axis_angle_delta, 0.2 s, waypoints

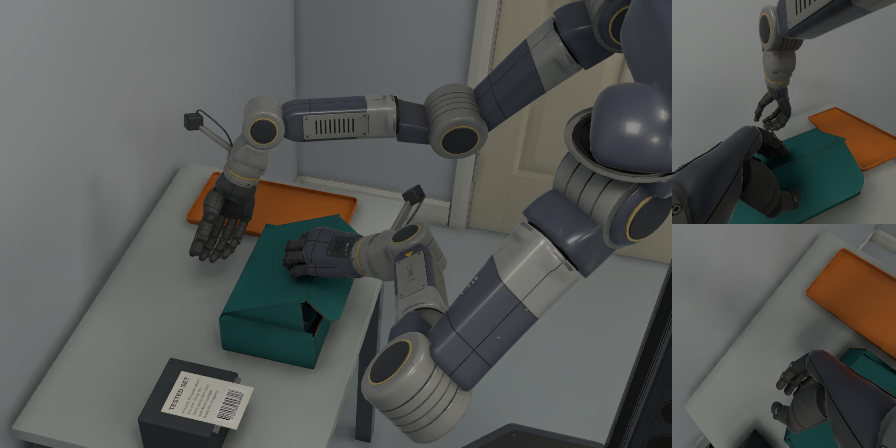R 662 43 132, 18 81 -55, 29 -58 -76, 17, tips 15 31 124, 21 62 125, 4 63 125, -13 63 122, -27 66 109. L 456 18 133, 23 -41 -88, -97 0 -25, 51, tips 16 -17 124, 21 -79 125, 4 -87 125, -12 -95 121, -27 -85 109. Base. Camera 184 1006 1121, 19 -72 -66, -96 -26 1

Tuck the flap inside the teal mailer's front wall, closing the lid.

right position: 0.1 0.0 -0.1; gripper: 1.7; thumb: 0.0 0.0 0.0; middle: 0.0 0.0 0.0; ring: 0.0 0.1 0.0; little: -0.1 0.0 0.0
left position: 0.1 0.0 -0.1; rotation: -0.31 0.94 -0.14 0.3; gripper: 4.8; thumb: -0.1 0.0 0.0; index: 0.0 0.1 0.0; middle: 0.0 0.4 0.0; ring: 0.0 0.1 0.0; little: 0.0 0.0 0.0
base: 0.0 0.0 0.0
